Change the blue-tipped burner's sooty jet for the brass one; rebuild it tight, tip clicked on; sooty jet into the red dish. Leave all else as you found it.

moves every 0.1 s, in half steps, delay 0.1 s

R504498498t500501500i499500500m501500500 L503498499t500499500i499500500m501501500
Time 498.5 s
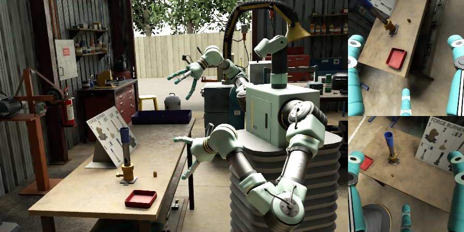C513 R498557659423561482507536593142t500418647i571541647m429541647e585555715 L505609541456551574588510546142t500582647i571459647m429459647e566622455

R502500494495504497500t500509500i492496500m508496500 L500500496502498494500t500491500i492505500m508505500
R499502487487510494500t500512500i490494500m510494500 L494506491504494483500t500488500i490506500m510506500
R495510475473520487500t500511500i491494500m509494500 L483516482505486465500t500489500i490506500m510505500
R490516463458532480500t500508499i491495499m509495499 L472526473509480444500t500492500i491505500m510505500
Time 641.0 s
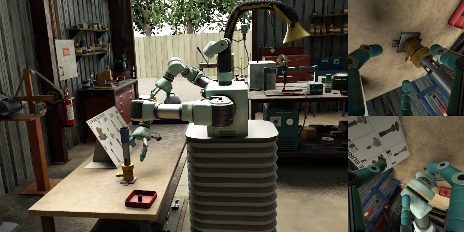C513 R464584691447584490550522417080t500452647i541524646m458524646e528556754 L441639637474582449558471424090t500553647i545474647m454474646e456573599

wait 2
L500500493t500493500i494503500m506503500
L495506485t500488500i490506500m511506500
L489516472t500488500i490506500
L483522460t500493500i494504500
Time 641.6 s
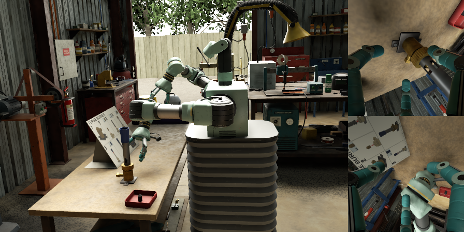C513 R464584691447584490550522417080t500452647i541524646m458524646e528556754 L440640637474582449558471424079t500547647i541476647m459476647e455574598

L478528453t500490498i487508497m513507497
L476528449t500497500i497502500m503501500
L479524455t500489498i487507497m512507497
L483516463t500501501i502498501m498499501
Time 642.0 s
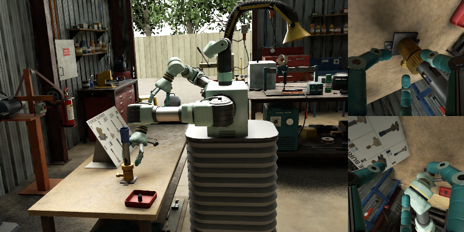C513 R463584691447584490551522417080t500452647i541524646m458524646e528556754 L436645629474582449558471424054t500536646i530483645m470483645e453577592

L490508475
L490506479t500503501m495501502
L491504485i503499501m496503502
Lm497504501
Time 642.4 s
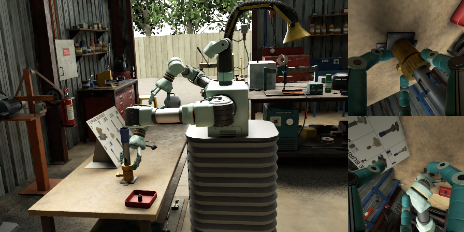C513 R464584691447584490550522417080t500452647i541524646m458524646e528556754 L434647625473582449558471424058t500538647i531482646m470478646e451579588

Lt500498500m498505500
L500498496500502500500t500494498i494503498m506506498
L502498497500504500500t500488497i486508496m514510496
L502496497502508501500t500481495i480511493m522514492
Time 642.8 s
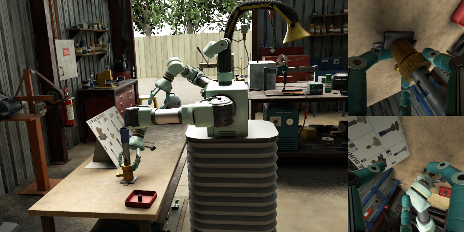C513 R463584691447584490551522417080t500452647i541524646m458524646e528556754 L434648624474582449558471424061t500540647i531482647m466479647e451579587

L505496496502518501500i484509494m522515492
L506496494500530500500t500486496i495503498m516513494
L510498492500552500500t500490498i505497503m509512497
L514498490500572500500t500492498i509495503m505511498
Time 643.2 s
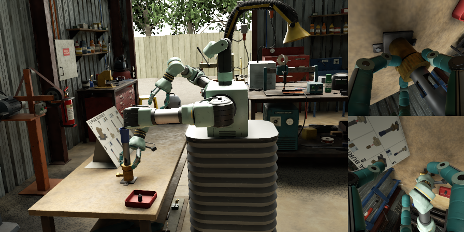C513 R463584691447584490551522417080t500452647i541524646m458524646e528556754 L434648623469582452551472419046t500538647i515491641m470477646e450578585

L514498485500586500500t500494499i509495503m503510499
L514498483500590500500t500495499i508496502m501508499
L510498480500590500500t500495499i506497502m501506499e488482421
L507498478500590500500t500496499i504497501m501506499e490478411
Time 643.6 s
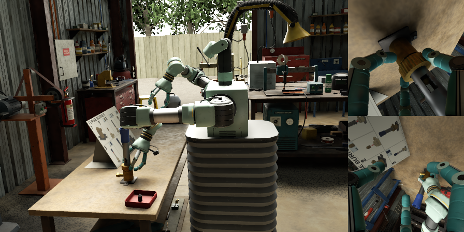C513 R464584691447584490551522417080t500452647i541524646m458524646e528556754 L435648622450582472507471404055t500540647i524486645m468479647e448575575

L502496478500590500500t500494499i500499500m504507499e495466404
L500496478500590500500t500490498i495503498m509509497e500456400
L497496479500590500500t500486497i489506496m515513495e506454397
L495498478500590500500t500485496i489507496m516514494e513460387
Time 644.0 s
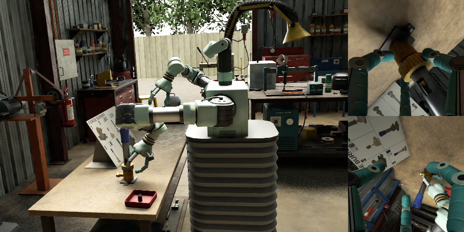C513 R464584691447584490551522417080t500452647i541524646m458524646e528556754 L436648619442582502455471415056t500539647i526485645m468478647e447570559

L494496480498590499500t500488497i496503499m511513496
L491498480499590497500t500491498i503498501m506512497e528500375
L490498482499590497500t500494499i507496503m504511499e531510380
L487498482501588498500t500495499i508495503m503509499e532512397
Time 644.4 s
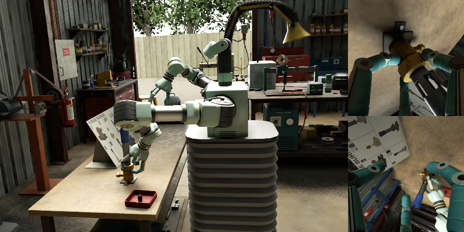C513 R464584691447584490551522417080t500452647i541524646m458524646e528556754 L435648617453582532417471452049t500539646i518490643m469478646e450565539

L487498487502580501500t500496499i507496502m503508499e525500431
L489500491502570501500t500497500m504506499
L490498494500562500500
L490496496501550498500t500494499i498501499m510508497
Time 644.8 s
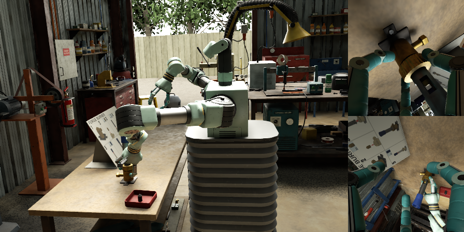C513 R464584691447584490550522417080t500452647i541524646m458524646e528556754 L434648615475582551404471498058t500539646i526485645m465479647e455565525

L490496496500540500500t500488497i492505497m515510495e495450535
L491496499502534501500t500486496i489507496m519512494e496482517
L492498497502532501500t500488497i492505498m516512495
L495498497502532501500t500492499i500500501m511511497
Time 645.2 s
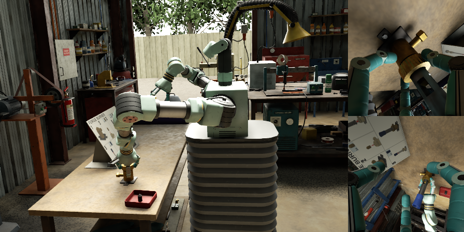C513 R464584691447584490550522417080t500452647i541524646m458524646e528556754 L432648615490582556407472525051t500537646i521488643m467478647e454556529

L495498497500540500500t500496499i505497502m508511497e501572472
L492498497500550500500t500497499i508495502m506510498e499582483
Re498498499 L489498498500560500500t500498499i508495502m504508499e495588497
Re497498498 L487498501500570500500t500499500i506496502m504506499e488584523
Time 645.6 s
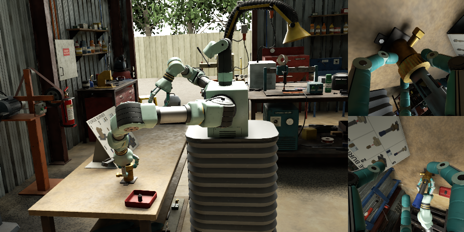C513 R464584691447584490550522417080t500452647i541524646m458524646e528556754 L431648615503582557416471546053t500538646i522488644m466477647e455565525

L486496503501580498500t500498500i503498501m507506499e480566554
L486498507501586498500t500495499i497502499m512508497
L488498511501588498500t500490498i491505497m518511495
L494494510501568498500t500489498i491505497
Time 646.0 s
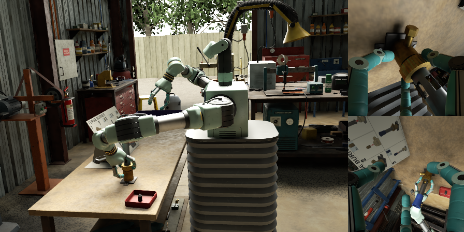C513 R464584691447584490551522417080t500452647i541524646m458524646e528556754 L428648615528582550445471579057t500538646i527484645m465479647e452577532

L498496506500540500500t500491498i496503499m513510496
Lt500495499i502499501m508509498
Lt500497499i506497502m505509498
L503496495500500500500t500498499i507496502m503508499
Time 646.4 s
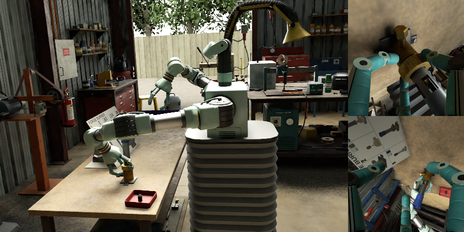C513 R463584691447584490551522417080t500452647i541524646m458524646e528556754 L427648617542582539472471591050t500537647i520489643m468477647e449577544

Li506496502m503506499
Lt500497499m503504499
L504496498500496500500t500498500i499500500m501502500
L505496496500490500500t500500501i497502499m500499500
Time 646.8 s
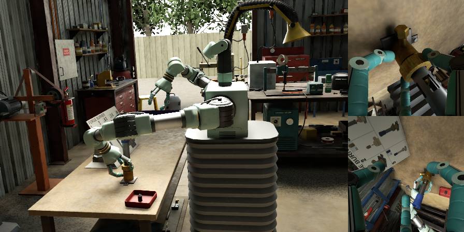C513 R463584691447584490551522417080t500452647i541524646m458524646e528556754 L427648616542582539472471592057t500539647i527484646m467478647e449577544

L509498494500466500500t500502500i498501499m498499500e510492459
L514498490500436500500t500503500i501500500m497499500
L519498486500418500500t500504500i503498500m496499500
L519498489502418501500t500504500i511494501m494499500
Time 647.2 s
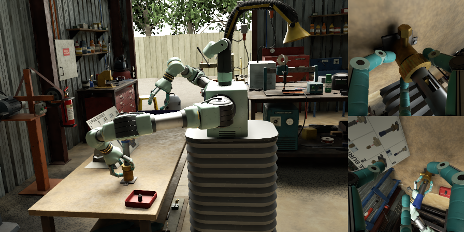C513 R463584691447584490551522417080t500452647i541524646m458524646e528556754 L428648616534582545455472585059t500541647i525485645m466476647e450576537

L520496491502422501500t500502500i511494501m496500500
L517496496500428500500i509495501m498502500
L515496498501436498500i505497501
L514496500501444498500
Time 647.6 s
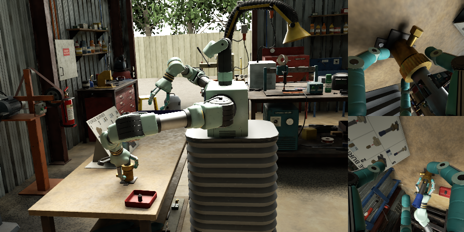C513 R464584691447584490550522417080t500452647i541524646m458524646e528556754 L430648615508582556421471554071t500545647i535480646m461476647e455572524

L514496500501448498500i502499500e504482493
L516498501500448500500e505508489
L516500501500444500500
L515496502500438500500
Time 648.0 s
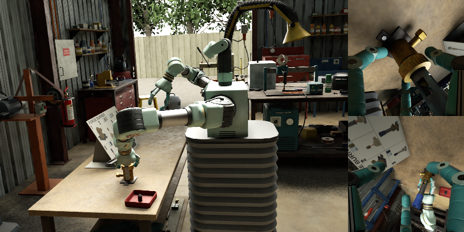C513 R464584691447584490551522417080t500452647i541524646m458524646e528557754 L432648615490582556407472525073t500545647i538478647m461477647e456568521

L513496506502436501500
L513498509502426501500
L515496514502410501500e475536562
L515496517502406501500e461494598
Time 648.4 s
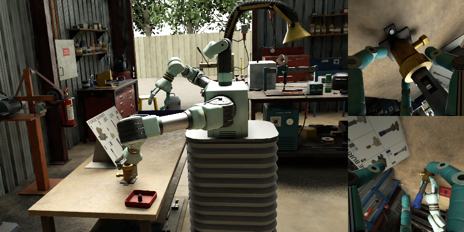C513 R464584691447584490551522417080t500452647i541524646m458524646e528556754 L434648615470582548405472488073t500545647i539478646m461477647e456576521

L514494519502418501500e455422633
L509494513499432502500e464400641
L505496508499440502500e478428624
L504496509499430502500e486480612
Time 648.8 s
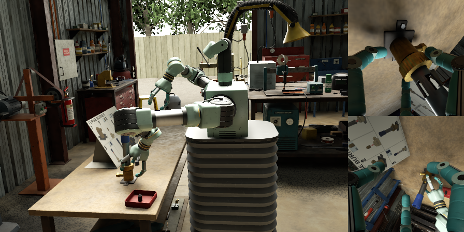C513 R463584691447584490550522417080t500452647i541524646m458524646e528556754 L436648618450582527423472443073t500545647i539478646m461477647e449568541

L505498515500412500500e491508622
L504498519500398500500e498520634
L502498523500390500500e504522631
L499498523498390499500
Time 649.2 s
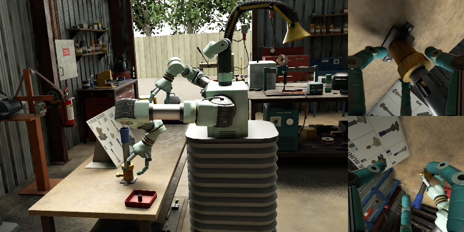C513 R464584691447584490550522417080t500452647i541524646m458524646e528556754 L436648620443582500460472413073t500545647i539478646m461478647e447566563

L496496521498390499500
L491498518500390500500
L487498513500390500500
L487496509500414500500
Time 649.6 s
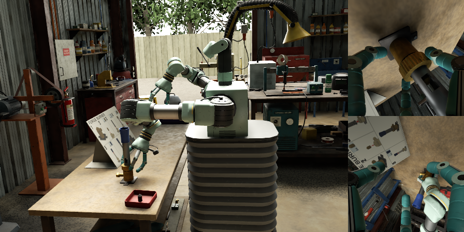C513 R464584691447584490550522417080t500452647i541524646m458524646e528556754 L435648623457582463525471407073t500545647i539478646m461478647e449571582

L493498503500450500500
hold
L502498497
hold
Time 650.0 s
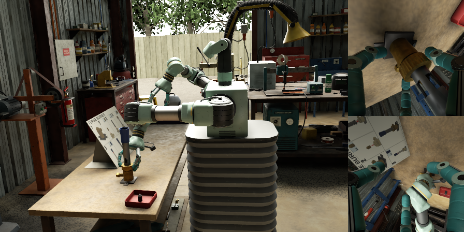C513 R463584691447584490550522417080t500452647i541524646m458524646e528556754 L433648624474582449558471424073t500545647i539478646m461477647e451574588

Lt500499500i499500500m501501500
L501498498500502500500t500495500i496502500m504503500
Lt500494500
L501498498500504500500t500494500i496502500m505503500
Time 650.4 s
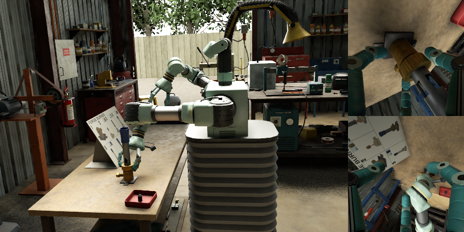C513 R464584691447584490551522417080t500452647i541524646m458524646e528556754 L434648624474582449558471424071t500543647i538478646m462478647e451575588

L502496497500506500500t500499500i499501500m501500500
L503496495502514501500t500483495i481511494m520511493
L506498494502522501500t500469488i465520483m536521482
L509498494500542500500t500463483i461523476m542525474e493498477
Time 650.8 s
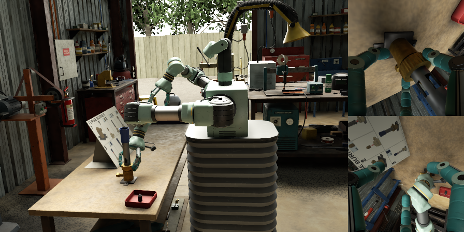C513 R464584691447584490550522417080t500452647i541524646m458524646e528556754 L434648624472582450555471422061t500539647i532482646m466480647e451574588

L513498491500566500500t500470488i481511490m532524483
L515496488500582500500t500477492i496503499m521523489
L514496485500590500500t500484496i504499503m510520495
L512496484500592500500t500490498i509495504m503517498
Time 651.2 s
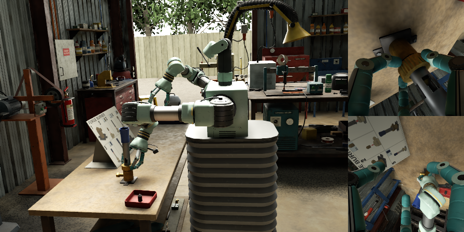C513 R464584691447584490551522417080t500452647i541524646m458524646e528556754 L435648622457582462526471408043t500537646i514491640m473477645e449573581

L509496482500592500500t500493498i512493504m499515499
L506496480500592500500t500495499i511494504m499511500
L502496478500590500500t500496499i509495502m499508499
L498496477500590500500m499507499e503480388
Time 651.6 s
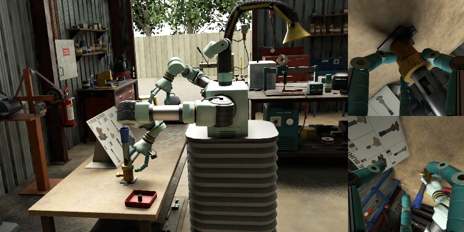C513 R464584691447584490551522417080t500452647i541524646m458524646e528556754 L436648620443582491473471408054t500539646i525486644m469479646e447569567

L495496478500590500500t500491498i499501499m504511497e509466389
L492496479500590500500t500487497i491505497m511515495e516470382
L491496480501590498500t500481494i483510493m520519491e524492373
L489498481501592498500t500480494i483509493m522521490e532518368
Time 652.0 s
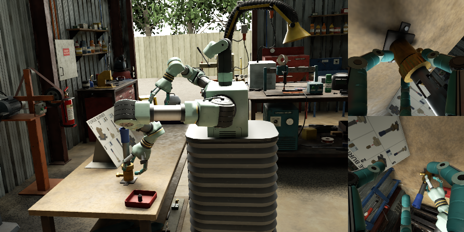C513 R464584691447584490551522417080t500452647i541524646m458524646e528556754 L436648618447582522429471436055t500538646i526485644m467479646e448564547

L487498482501592498500t500483495i492504497m517519492e534514384
L488498485502584501500t500488497i505497503m511517495e528502418
L489498488502574501500t500492498i511494505m506515497e518478457
L489498491501566498500t500494499i512493504m502512498
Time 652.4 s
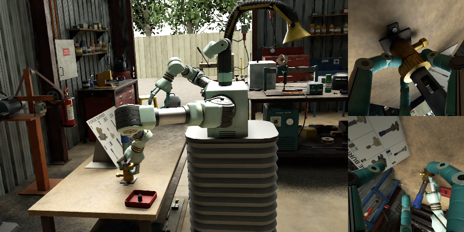C513 R463584691447584490551522417080t500452647i541524646m458524646e528556754 L434648616467582546405472484046t500538646i515491640m469479646e454566527

L490498494501554498500t500496499i510494503m502508499
L490496496502542501500t500494499i505497501m504507498e495442537
L492496497502534501500t500490498i497502499m510511496e495464530
L492496497500530500500t500484496i488507495m519516493
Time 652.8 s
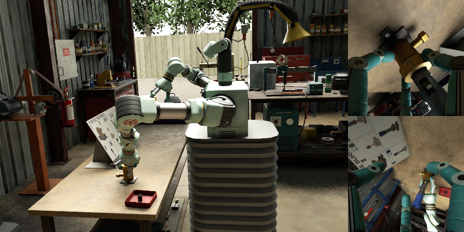C513 R464584691447584490550522417080t500452647i541524646m458524646e528556754 L433648615486582555406472518058t500539646i527484645m465480647e455557528

L494496498500530500500t500479494i481511492m526521489
L497498498500530500500t500483495i487507495m523521490
L495498497500538500500t500489497i500500501m515519494e503578466
L492498497500548500500t500493498i509494504m509517496e501590477
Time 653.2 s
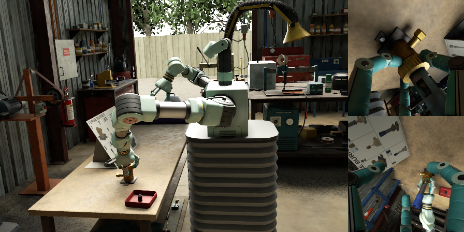C513 R464584691447584490550522417080t500452647i541524646m458524646e528556754 L431648615496582557411471535045t500535646i514492640m468477646e454558528

L489498498501558498500t500497500i513491505m504513498e495588497
Re497500498 L488498500501570498500t500498500i513493504m503510499e488582526
L486498503501582498500t500499500i510495502m503507499e480562558
L486498507501588498500i505498501m505506499
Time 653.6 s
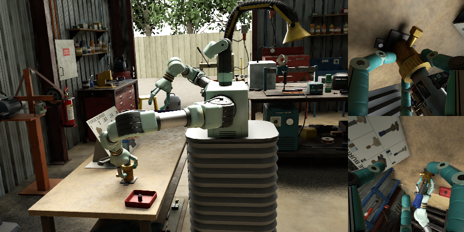C513 R464584691447584490550522417080t500452647i541524646m458524646e528556754 L430648615515582555427471562056t500537646i525484645m464479647e454573526

L488496511501588498500t500494499i498502499m511509497
L494494510501566498500t500489497i490506497m518512494
L498494506500536500500t500482494i481511492m526517489
Lt500484495i486508495m522517491
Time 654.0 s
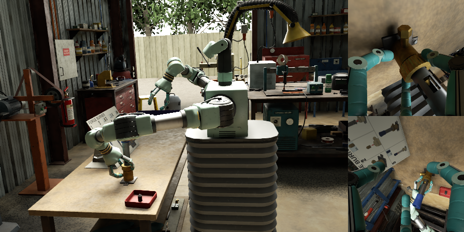C513 R463584691447584490551522417080t500452647i541524646m458524646e528556754 L428648616540582541467471590056t500538646i527485644m466479647e449577542

Lt500488497i497502499m515516494
Lt500493498i509495504m507514497
Lt500495499i509494504m505510498
L503496495500496500500t500497499i501499500m502504499
